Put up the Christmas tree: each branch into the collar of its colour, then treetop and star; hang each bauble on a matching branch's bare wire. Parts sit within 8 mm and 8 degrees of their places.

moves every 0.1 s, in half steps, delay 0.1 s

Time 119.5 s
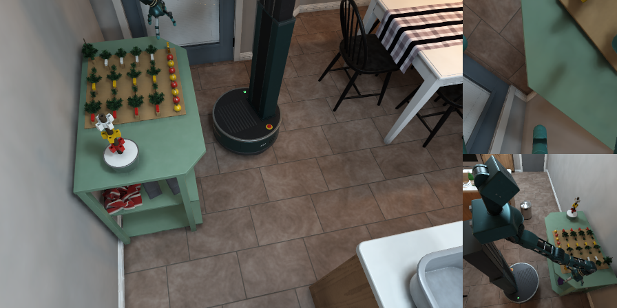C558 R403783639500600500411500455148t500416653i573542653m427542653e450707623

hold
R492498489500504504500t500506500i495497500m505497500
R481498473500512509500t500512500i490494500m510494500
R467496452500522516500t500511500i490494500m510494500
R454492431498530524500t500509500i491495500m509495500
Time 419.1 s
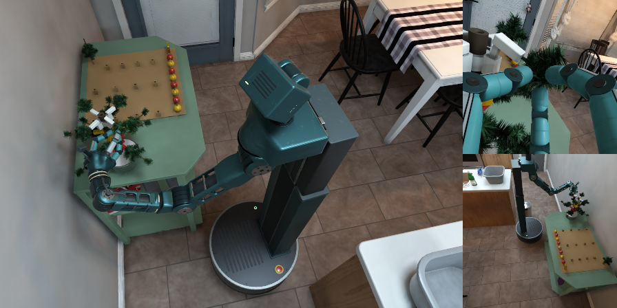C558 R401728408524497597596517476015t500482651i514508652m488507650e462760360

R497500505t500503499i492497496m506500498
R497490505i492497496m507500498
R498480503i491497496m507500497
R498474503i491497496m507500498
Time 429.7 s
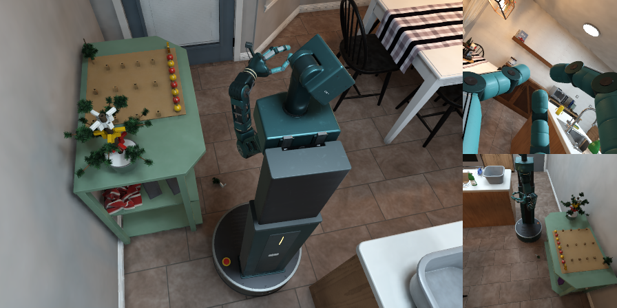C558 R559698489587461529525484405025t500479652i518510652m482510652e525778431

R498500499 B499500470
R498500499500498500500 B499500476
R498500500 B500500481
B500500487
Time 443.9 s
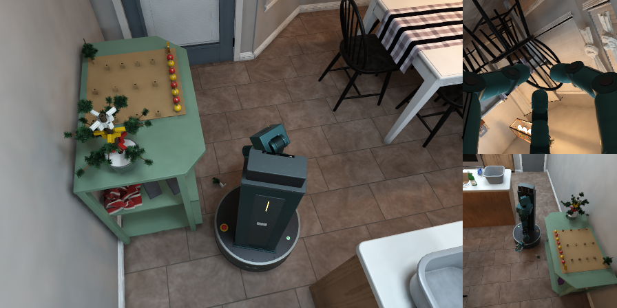C558 R563904534540521589461416537025t500479652i518510652m482510652e550917439

R460584498452454485500
R456584495452452485500
R456582493455450487500
R457580491455450490500
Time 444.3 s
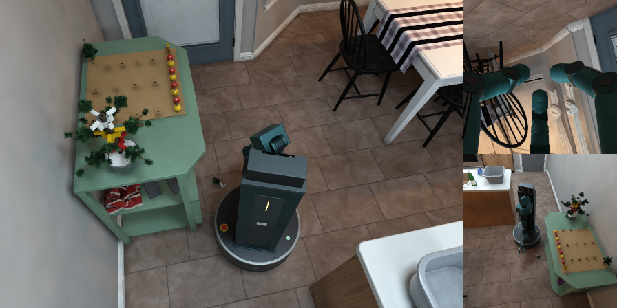C558 R553924533514551585436439547025t500479652i518510652m482510652e551918438

R457580488457448491500
R455580487460446493500
R456580483462444494500
R457578481462442497500
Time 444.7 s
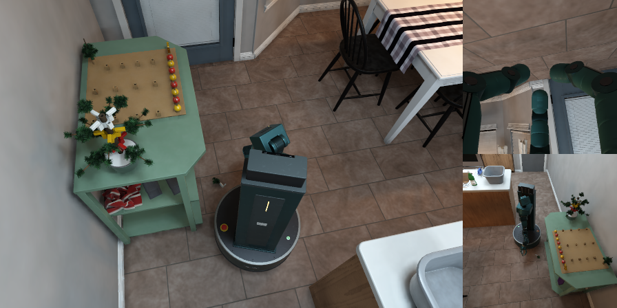C558 R543943530488575565416458534025t500479652i518510652m482510652e550917440

R455576480466440500500
R455576477469440502500
R456576473471438506500
R455576470473438510500
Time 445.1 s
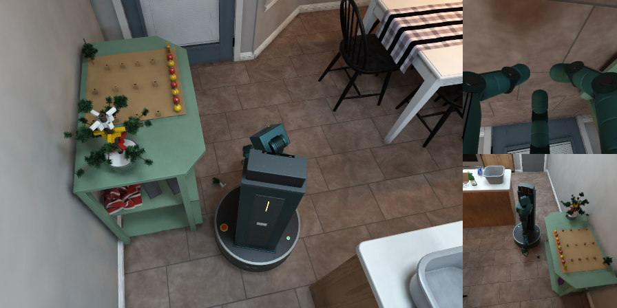C558 R532960525467589532407464504025t500479652i518510652m482510652e550917444

R453578466477438515500
R452578465479440519500
R451580459483440523500
R450580456488444526500
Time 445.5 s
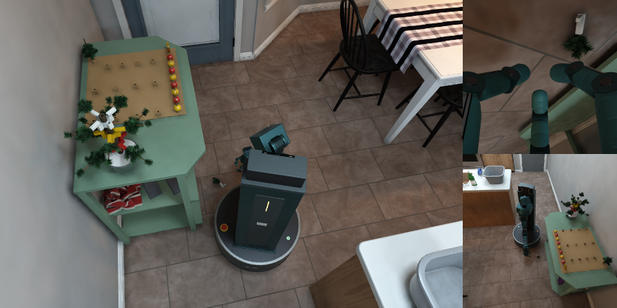C558 R522978517450587496418451470025t500479652i518510652m482510652e549916449

R453576453492452529500
R457570457496460526500
R469554465500474520500
R480534476501486513500
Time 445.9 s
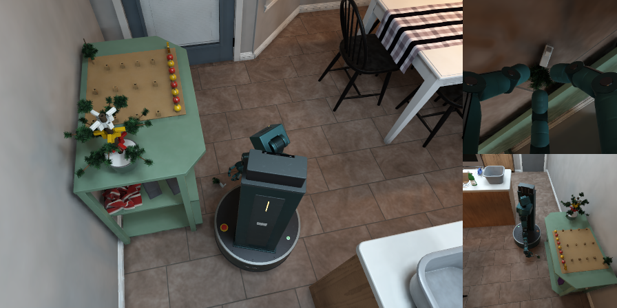C558 R511994506441574469446434447025t500479652i518510652m482510652e548914455

R489516487
R497504498500500503500
R501500498
hold
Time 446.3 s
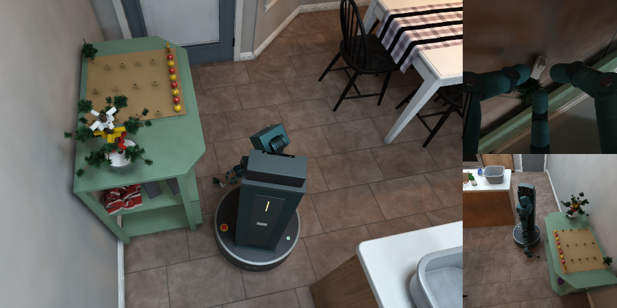C558 R508998503438570465454431444025t500479652i518510652m482510652e547914457

R498502499
R489508495500500497500
R481516489498502496500
R478522486498502496500
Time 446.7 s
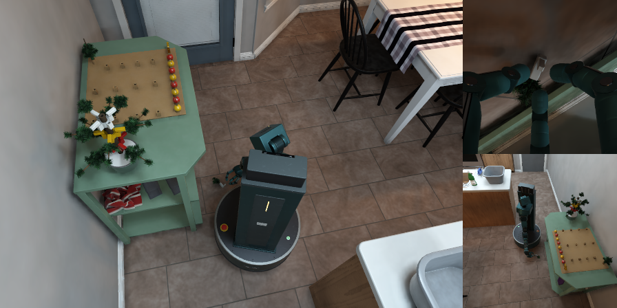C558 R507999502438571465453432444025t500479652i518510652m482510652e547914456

R478522486498502496500
R481518489
R486516492
R491512496
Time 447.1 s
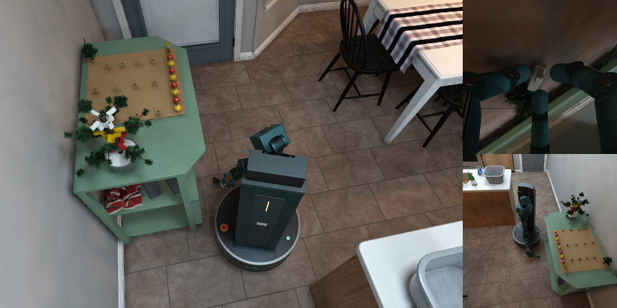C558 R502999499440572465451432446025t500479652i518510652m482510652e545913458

R494508498
R497504498
hold
hold
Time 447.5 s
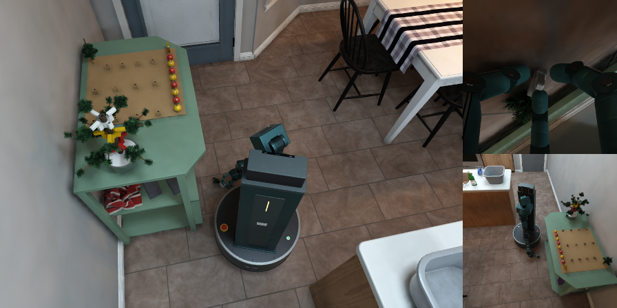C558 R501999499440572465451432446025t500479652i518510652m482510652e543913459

Rt500503500i498499500m502499500
Rt500505500i496498500m504498500
Rt500505500m504497500
Rt500505500i496498500m504497500
Rt500505500i496498500m505497500
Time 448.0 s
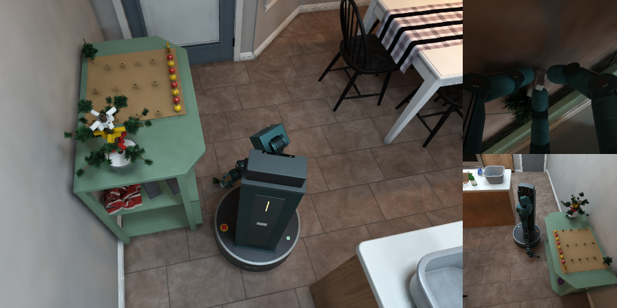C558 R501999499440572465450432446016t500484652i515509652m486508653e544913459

Rt500505500i496498500m505497500
Rt500505500i496498500m505497500
Rt500505500i496497500m505497500
Rt500502498i497498498m504498497
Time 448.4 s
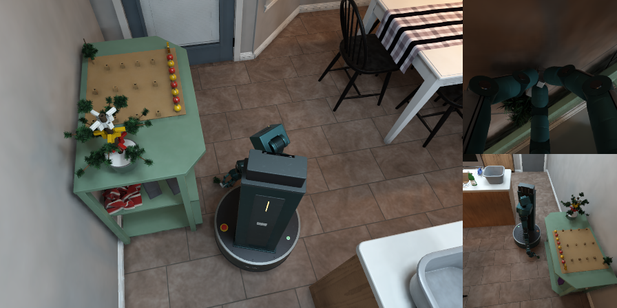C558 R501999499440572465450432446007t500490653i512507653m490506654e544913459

Rt500506496i490495494m510494493
Rt500510493i485492490m515491489
Rt500508496i489493493m512493493
R500498500
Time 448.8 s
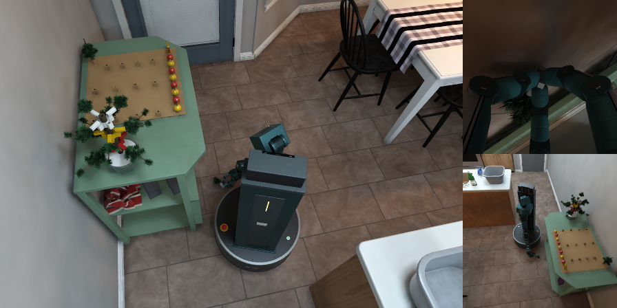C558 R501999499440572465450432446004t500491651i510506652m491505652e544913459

R498494499
R500490497
R501484496
R502480497
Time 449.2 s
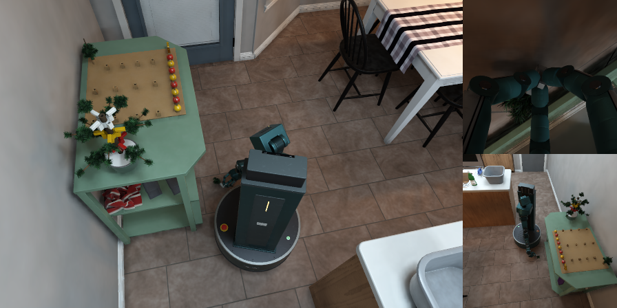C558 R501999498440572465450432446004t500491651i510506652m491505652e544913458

R502478494
R502476494
R503476492499500502500
R505474494
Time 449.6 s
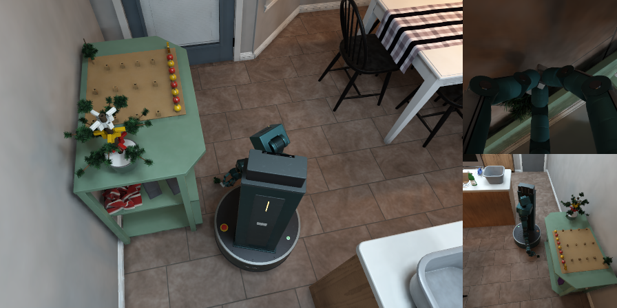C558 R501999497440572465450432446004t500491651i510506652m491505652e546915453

R503476492
R502478494
R501488496
hold
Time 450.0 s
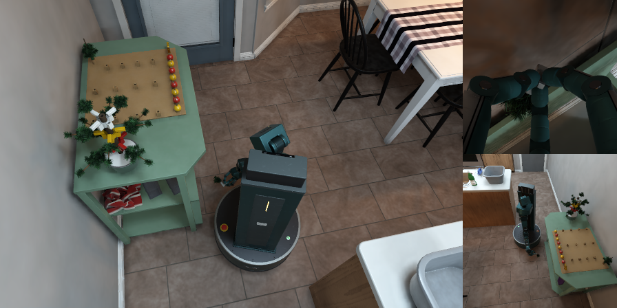C558 R502994495439571465451432446004t500491651i510506652m491505652e547916448

hold
R504492508494512501500
R509484514490528503500
R513478519484542505500
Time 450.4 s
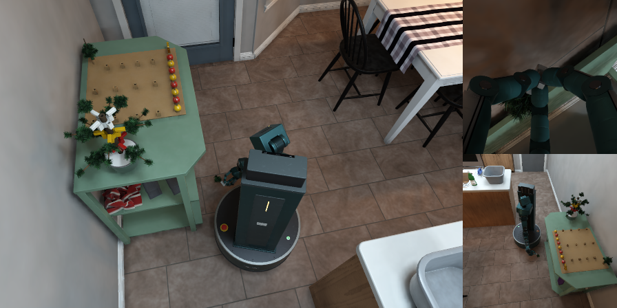C558 R503993497437570467448430451004t500491651i510506652m491505652e547916448

R515472523478552506500
R517468527477558508500
R519468529475560507500
R520468527474560508500
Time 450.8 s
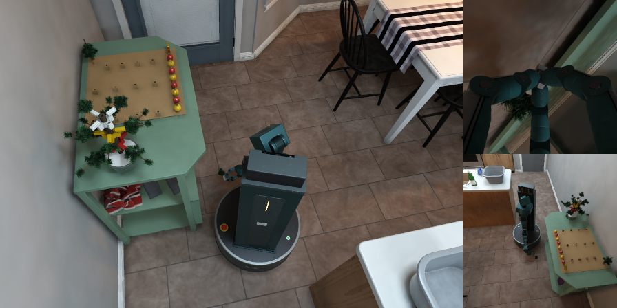C558 R506986502424563485439422487004t500491651i510506652m491505652e550916447

R520464527473560510500
R519462529472560512500
R520462530471558513500
R523462529472558514500t500506497i488494494m513494493
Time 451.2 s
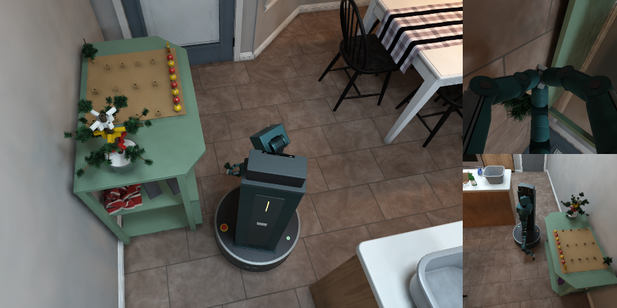C558 R510978509418556510449420530004t500491651i510506652m491505652e552917445

R526460529472558514500
R526458529469556515500i488494494m513494493
R528456530468554516500i488494493m513494493
R529454531470556518500i488494493m513494493
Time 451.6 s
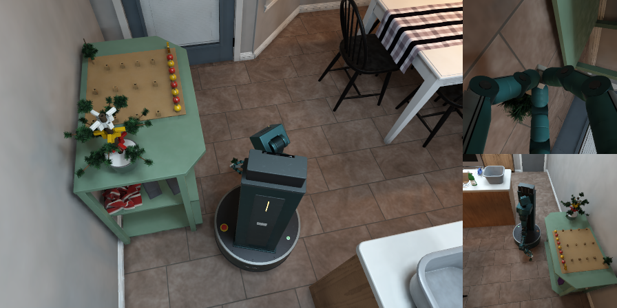C558 R516969516421552533478426564004t500491651i510506652m491505652e553917443

R531452532469556519500i488494493m513494493
R534450532467554521500i488494493m513494492
R536446532467554521500i488494493m513494492
R539442531467554521500i488494493m513494492
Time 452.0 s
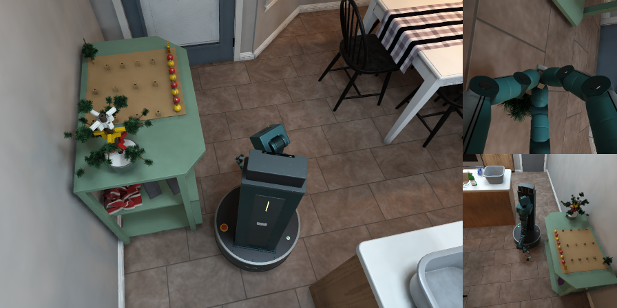C558 R523958524432552552519444581004t500491651i510506652m491505652e555917443

R542440531466552522500i488494493m513494493
R543436529467552525500i488494493m513495493
R546432529466552527500t500507497i486493492m514494492
R550428527464550526500t500509496i485493491m516493490
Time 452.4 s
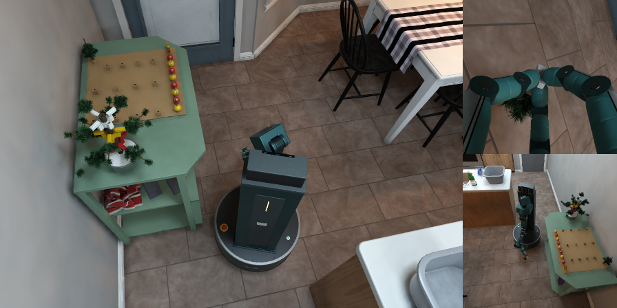C558 R533944530446556563558472576004t500491652i510506652m491505652e556917445

R551426525464548526500t500510495i483492490m517492489
R553422522464548528500i483492490m517492489
R556418519463548530500i483492490m517492489
R558416515465548531500i483492489m517492489
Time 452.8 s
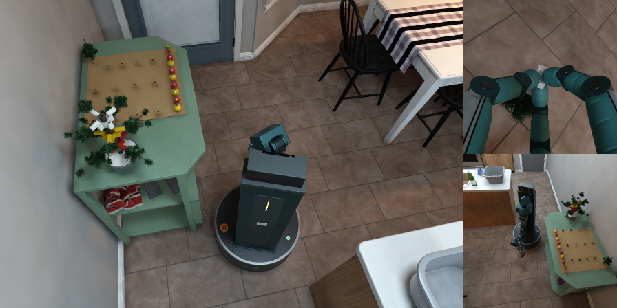C558 R545928536457563564585505553004t500491652i510506652m491505652e560915450

R557414514465546531500i483492489m517492489
R555416510466544532500i483492489m517492489
R551424508471540533500i484492490m517492489
R538442506478530526500i484492490m517492489
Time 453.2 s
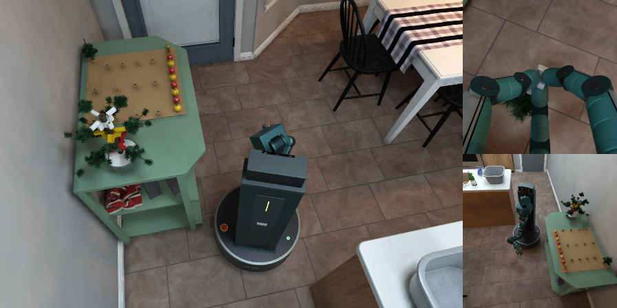C558 R557909538462570560592536517004t500491652i510506652m491505652e567912458

R525462503485520517500i483492490m517492489
R512482501492510507500t500506497i488495493m513495493
R503496500499504502500i488495494m513495493
R500500500i488495493m513495493
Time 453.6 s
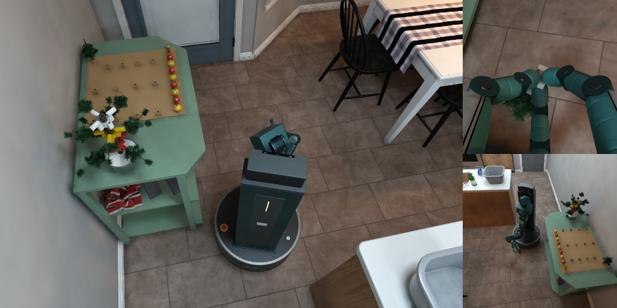C558 R562902539462571559589546501004t500491652i510506652m491505652e572910462

Ri487495493m513495493
Ri487495493m513495493
R500496500i487495493m513495493
R500490500i487495493m513495493e500490500
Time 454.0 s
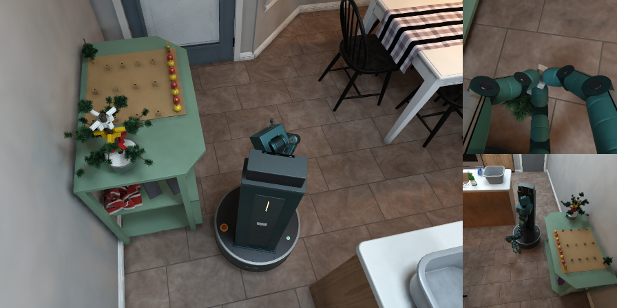C558 R562902539462571559589546501004t500491652i510506652m491505652e572910461

R500480500i487495493m513495493e498480499
R500474500i487495493m513495493e498472499
R500468500i487495493m513495493e498466499
R500460500i487495493m513495493e500460500
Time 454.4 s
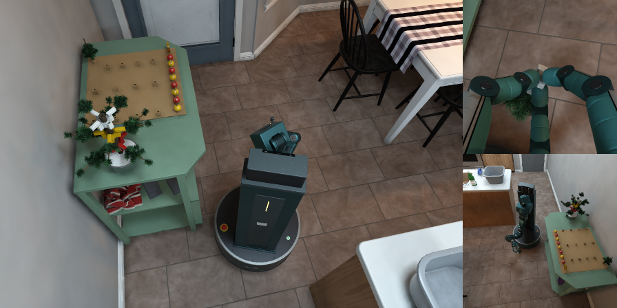C558 R562897539462571559589546501004t500491652i510506652m491505652e572906461

R500452500i487495493m513495493e500456503
R500446500i487495493m513495492e504454505
R500452500i487495493m513495492e500456503
R500458500i487495493m513495493e500458500
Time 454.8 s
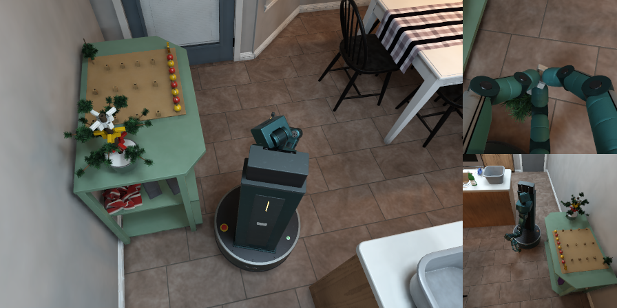C558 R562886539462571559589546501004t500491652i510506652m491505652e572897462

R498460499i487495493m513495493e498460499
R500458500i487495493m513495493e500460500
R500458500i487495493m514495493e500460500
R500460500i487495493m514495493e500460500
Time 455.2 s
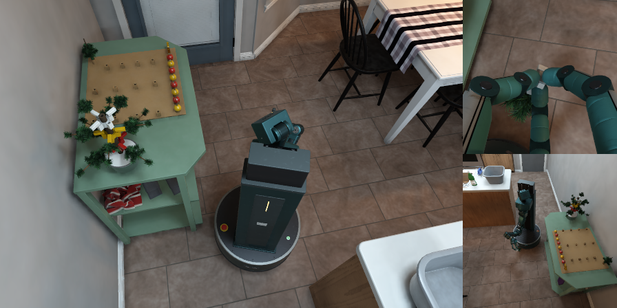C558 R562877539462571559589546501004t500491652i510506652m491505652e572888462

R500462500i487495493m514495493e498460499
R500460500i487495493m514495492e498458499
R500456500i487495493m514496492e500458500
R500458500i487495493m514496492e500460500
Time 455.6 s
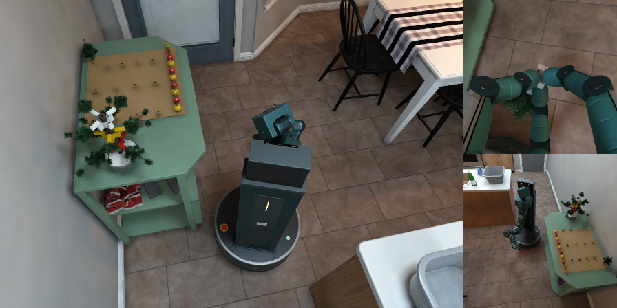C558 R562868539462571559589546501004t500491652i510506652m491505652e572878462

R500462500i487495493m514496492e500460500
R500462500t500506497i487495493m514496493e498460499
R500458500i487495493m514496493e500460500
R500458500i487495493m514496493e500460500
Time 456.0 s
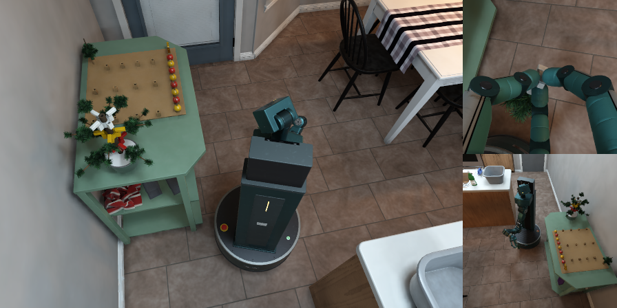C558 R562859539462571559589546501004t500491652i510506652m491505652e572870462

R500462500i487495493m514496492e498460499
R500460500i487495493m514496492e498460499
R500458500i487495493m514496492e500458500
R500456500i487495493m514496493e500458500
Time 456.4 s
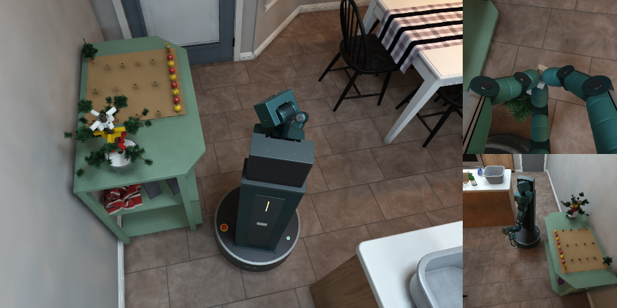C558 R562850539462571559589546501004t500491652i510506652m491505652e572861462

R500458500t500505497i487495493m514496493e500458500
R500460500i487495493m514496493e500458500
R500458500i487495493m514496492e500458500
R500458500i487495493m514496492e500458500
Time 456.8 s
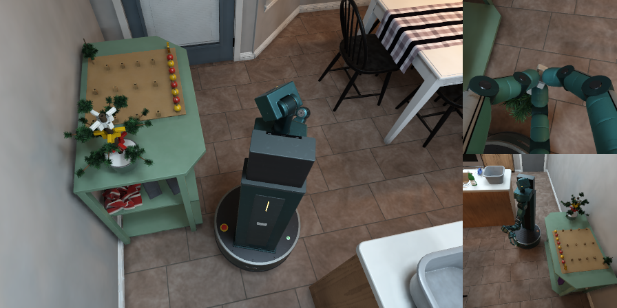C558 R562841539462571559589546501004t500491652i510506652m491505652e572851462

R500458500i487495493m514496493e500458500
R500460500i487495493m513496493e498460499
R500460500i487495493m513496493e500460500
R500460500i487495493m514496493e500460500
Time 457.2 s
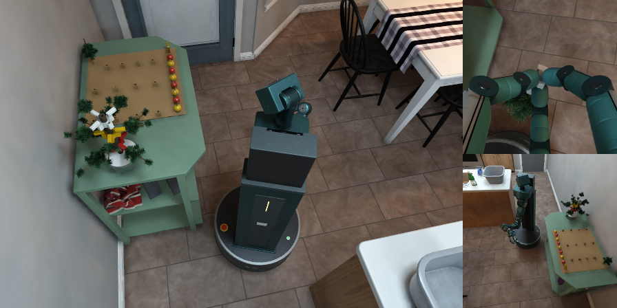C558 R562832539462571559589546501004t500491652i510506652m491505652e572842462

R500464500i487495493m514496493e500460497
R500470500i487495493m514496493e496462495
R500478500i487495493m514496493e496472495
R500486500i487495493m514496493e500484497
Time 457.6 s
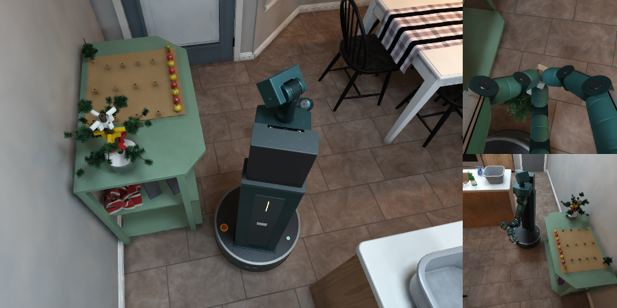C558 R562824539462571559589546501004t500491652i510506652m491505652e572833462

Ri487495493m514496493
Ri487495493m514496493
Ri487495493m514496493
Ri487495493m514496493
Ri487495493m514496493
Ri487495493m514496493
R500494500i487495493m514496493
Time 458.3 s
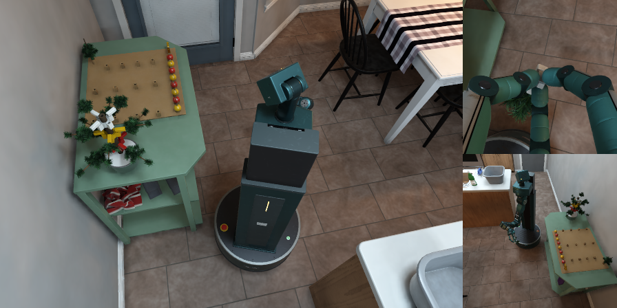C558 R562823539462571559589546501004t500491652i510506652m491505652e572831461

R500488500i487495493m514496493e500488500
R500480500i487495492m514496492e498478499
R500474500i487495492m514496492e498472499
R498466499i487495493m514496492e500466500
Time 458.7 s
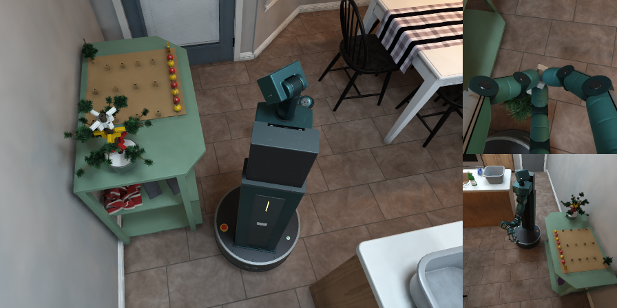C558 R562821539462571559589546502004t500491652i510506652m491505652e572829461

R500458500i487495493m514496492e500460500
R500452500i487495493m514496492e503456502
R500448500i487495493m514496492e504456505
R500452500i487495493m514496493e502458504
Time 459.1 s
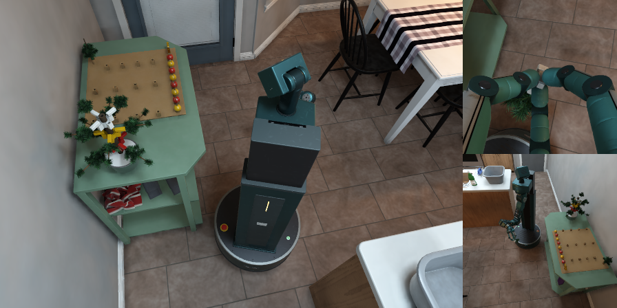C558 R562812539462571559589546501004t500491652i510506651m491505652e572821462

R500458500i487495493m514496493e500460500
R500460500i487495493m514496493e500460500
R500460500i487495493m514496492e500460500
R500458500i487495493m514496492e500460500
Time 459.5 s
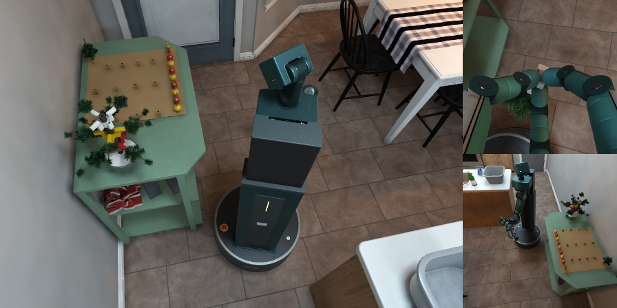C558 R562802539462571559589546501004t500491652i510506651m491505652e572811462

R500460500i487495493m514496492e500460500
R500462500i487495493m514496492e500462497
R500460500i487495493m514496492e500460500
R500460500i487495493m514496493e500460500
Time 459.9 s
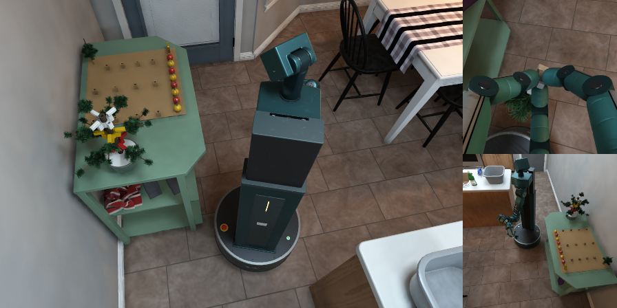C558 R562793539462571559589546501004t500491652i510506651m491505652e572803462

R500462500i487495493m514496493e498460499
R500460500i487495493m514496493e500460500
R500458500i487495493m514496492e500460500
R500458500i487495493m514496492e500460500
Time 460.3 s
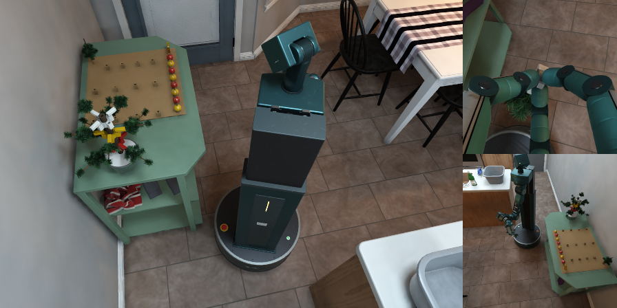C558 R562784539462571559589546501004t500491652i510506651m491505652e572794462

R500462500i487495493m514496492e500460497
R500460500i487495494m514496493e498460499
R500460500i487495493m514496493e498460499
R500458500i487495493m514496493e500460500
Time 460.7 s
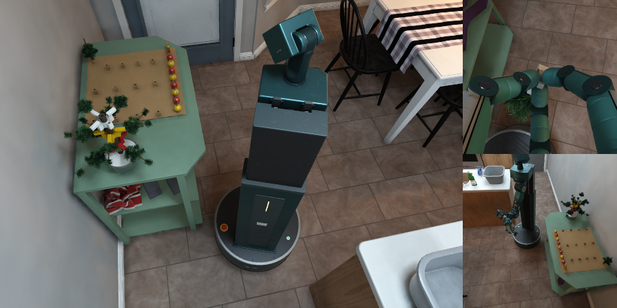C558 R562776539462571559589546501004t500491652i510506651m491505652e572785462

R500458500i487495493m514496493e500460500
R500460500i487495493m514496493e500460500
R500462500i487495493m514496492e498460499
R498458499i487495493m514496492e500460500
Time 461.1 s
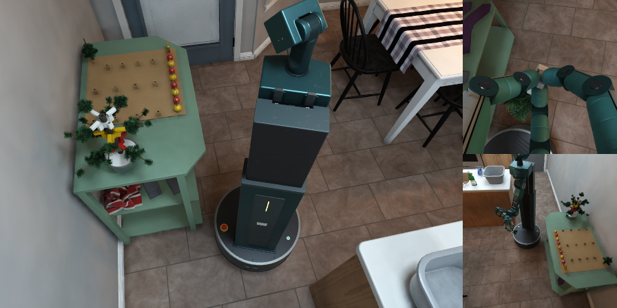C558 R562766539462571559589546501004t500491652i510506652m491505652e572776462

R500458500i487495493m514496492e500460500
R500460500i487495493m514496493e500460500
R501460498i487495493m514496493e500460500
R500460500i487494493m514496493e500460500
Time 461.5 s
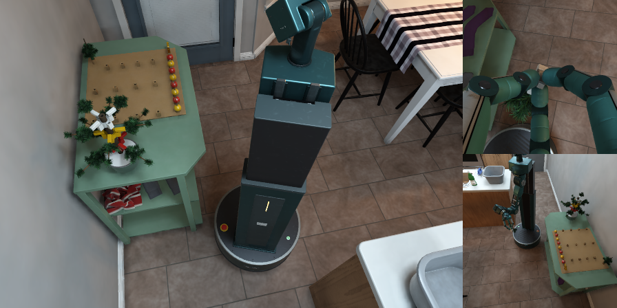C558 R562758539462571559589546501004t500491652i510506652m491505652e572767462

R500460500i487495493m514496492e500460500
R500462500i487495493m514496492e498460499
R500466500i487495493m514496492e498462496
R500474500i487494493m514496493e496464495
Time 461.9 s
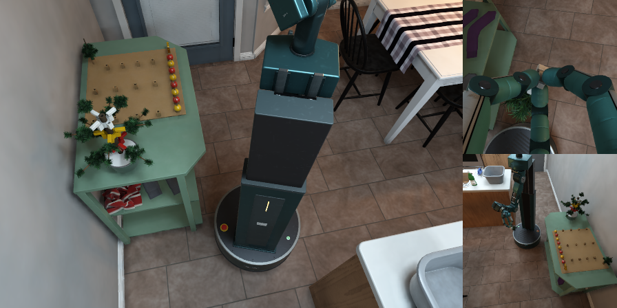C558 R562749539462571559589546501004t500491652i510506652m491505652e572758462

R500482500i487494493m514496493e498476496
R500490500i487494493m514496493e498488499
Ri487494493m514496492
Ri487494493m514496492
